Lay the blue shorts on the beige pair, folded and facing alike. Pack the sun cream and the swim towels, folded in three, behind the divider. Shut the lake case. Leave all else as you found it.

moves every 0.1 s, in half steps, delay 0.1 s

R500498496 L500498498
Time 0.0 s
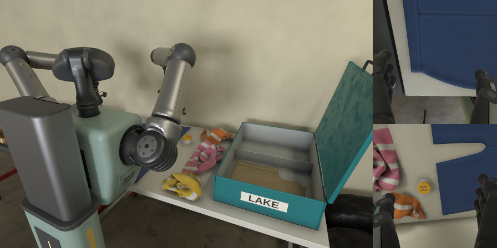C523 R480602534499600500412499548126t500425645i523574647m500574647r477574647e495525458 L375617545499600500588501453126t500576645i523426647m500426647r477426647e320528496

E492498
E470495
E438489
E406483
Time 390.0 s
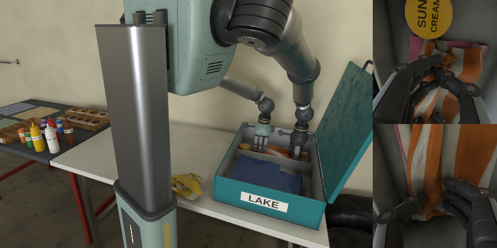C523 R634650489502600505542495591026t500477645i523521646m500521646r477521646e593533437 L595647509502600503542497591000t500507645i523502644m500490649r477503644e521546500

R495492497 L496496500t500489494i500498500m500512494r500499500
R495490497 Lt500500498i500489502m500503497r500489502
R496488495 Lt500512500i500485502m500491498r500479503
R494488494 L496494500t500517500i500481502m500488498r500483501
R496488495 Lt500517501i500484502m500488499r500485501
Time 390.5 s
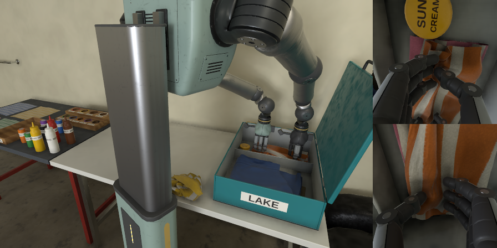C523 R634649489502600505542495591026t500477645i523521646m500521646r477521646e595532436 L595647509502600503542497591001t500508644i523494645m500489648r477494646e521546500

R495490497 Lt500510500i500489501r500491500
R495488497 Lt500504500m500497500
R497488498 L496494500
R497490498
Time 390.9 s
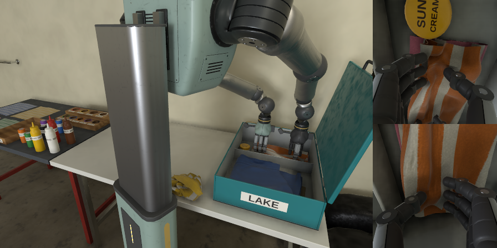C523 R634647489502600505542495591026t500478645i523521646m500521646r477521646e597530434 L595647509502600503542497591028t500523645i523479647m500478647r477479647e521546500

R495490497
R496488495
R497488498 L496494500
R497492498
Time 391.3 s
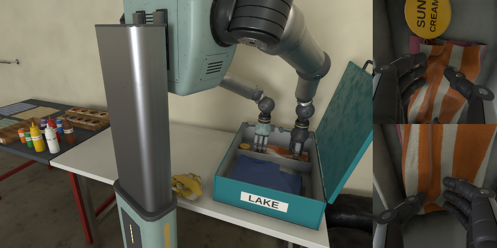C523 R634645489502600505542495591026t500478645i523521646m500521646r477521646e599529433 L595646509502600503542497591028t500524645i523478647m500478647r477478647e521546500

hold
hold
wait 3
R497498498
hold
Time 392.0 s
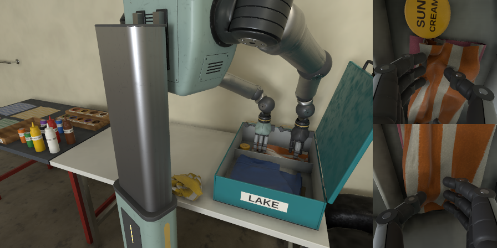C523 R634645489502600505542495591026t500478645i523521646m500521646r477521646e599528433 L595646509502600503542497591028t500524645i523478647m500478647r477478647e521546500

hold
hold
R495494497 L495490497
R492492495 L494482494
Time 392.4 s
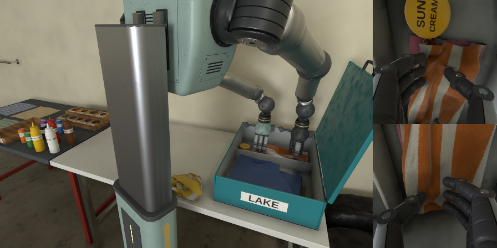C523 R634645489502600505542495591026t500478645i523521646m500521646r477521646e599529433 L595646509502600503542497591028t500524645i523478647m500478647r477478647e521546500

R488490493497500501500 L493476493499498502500
R486490492 L490476489496500502500
R480492487496500502500 L489482484
R476498482493500503500 L485492479497500501500
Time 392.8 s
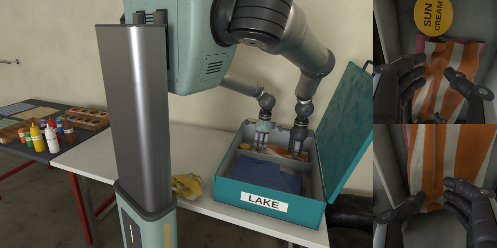C523 R632643488501600503542496591026t500478645i523521646m500521646r477521646e600527432 L594642507501600501542498591028t500524645i523478647m500478647r477478647e520547502

R479508485 L488504478497500501500
R483514489497500501500 L489514484497500501500
R488518493 L492520490496500502500
R493518496 L495522497
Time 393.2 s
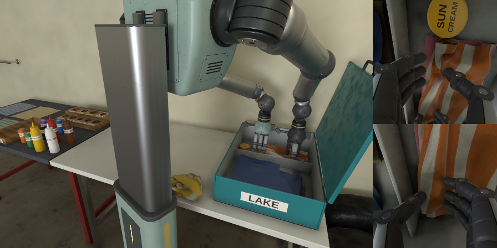C523 R628646485500600500542500591026t500478645i523521646m500521646r477521646e601528432 L592644503500600499542501591028t500524645i523478647m500478647r477478647e518549501

R497516498 L497518498
R497512498 L496512500
L496504500
R494502494
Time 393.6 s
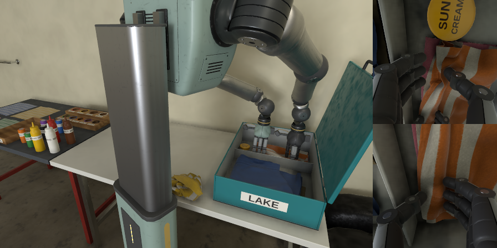C523 R628649485500600500542500591025t500479644i523521646m500521646r477521646e597531434 L592648503499600499542502591028t500524645i523478647m500478647r477478647e520548499

Rt500498500
Rt500498501
Rt500497501
hold
Rt500502500i500497500m500497500r500497500 L496498500t500497500i500504500m500504500r500503500
Rt500504500i500496500m500495500r500495500 L496498502t500495500i500506500m500505500r500505500
Rt500504500i500496500 L498496503m500505500
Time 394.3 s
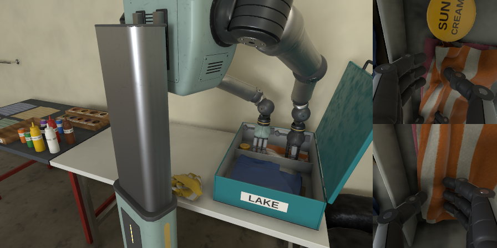C523 R628649485500600499542501591023t500480645i523520646m500520647r477520646e597531434 L592648504499600499542501591025t500522645i523480647m500479647r477480647e520548499

Rt500504500i500496500m500495500r500495500 L501496503t500495500i500506500m500505500r500505500
R497500498t500504500i500496500m500495500r500495500 L501496503t500495500i500506500m500505500r500505500
Rt500504500i500496500m500495500r500495500 L500496504t500495500i500506500m500505500r500505500
Rt500504500i500496500m500495500r500495500 L497496505t500495500i500506500m500505500r500505500
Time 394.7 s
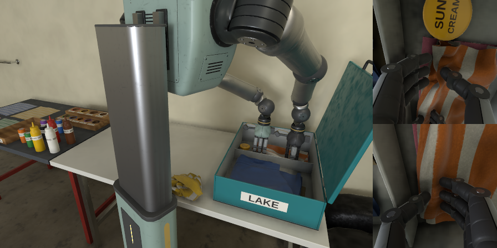C523 R628650485500600500542500591012t500485644i523515646m500514647r477514647e597532434 L593648504499600499542501591014t500517645i523487647m500485647r477485647e521547499

R498496499t500504500i500496500m500495500r500495500 L498496503t500495500i500506500m500506500r500505500
Rt500504500i500496500m500495500r500495500 L497496505t500495500i500506500m500506500r500505500e507494497
Rt500504500i500496500m500495500r500495500 L498496503t500495500i500506500m500506500r500505500e507494497
Rt500504500i500495500m500495500r500494500 L495498504t500495500i500506500m500506500r500505500e509492496
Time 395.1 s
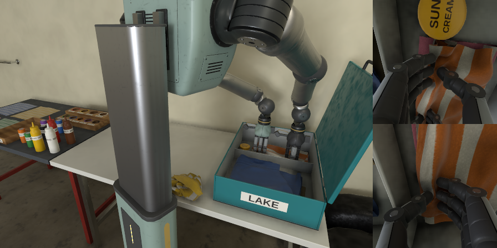C523 R628650485500600500542500591003t500488645i523511646m500509647r477509647e597532434 L594648506499600499542501591002t500512645i523493647m500492647r477491647e522546499

R497496498t500505500i500495500m500494499r500494499 L498496503t500495500i500506500m500506500r500505500e509490496
Rt500505500i500495500m500493499r500493499 L498496503t500494500i500504499m500507499r500505500e509490496
R497496498t500506500i500495500m500492499 Lt500493499r500505500e507492497
Rt500501499i500495500m500495499r500496500 L496494500t500492497i500503499m500507497r500503499
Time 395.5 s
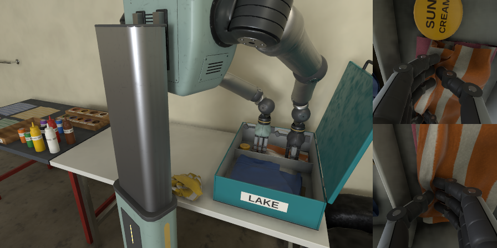C523 R628650485500600500542500591000t500490646i523506647m500508648r477503647e597532434 L594648507499600499542501591000t500510647i523499647m500493649r477496647e523545498

Rt500503499i500497500m500495498r500499500 Lt500487494i500505498m500511496r500505498
Rt500509496i500497498m500492496r500497498 Lt500483491i500507497m500514494r500507496
Rt500514494i500496497m500490495r500495497 L494498499r500506497
Rt500517492i500494497m500488495r500493497 Lt500484492
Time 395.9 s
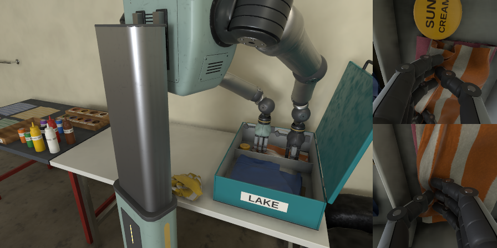C523 R628650486500600500542500591000t500490646i523503646m500507649r477501646e597532434 L594648507499600499542501591000t500509646i523505645m500492649r477500645e523545498

Rr500495498
hold
hold
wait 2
R500486500501502498500 L496488500501500498500
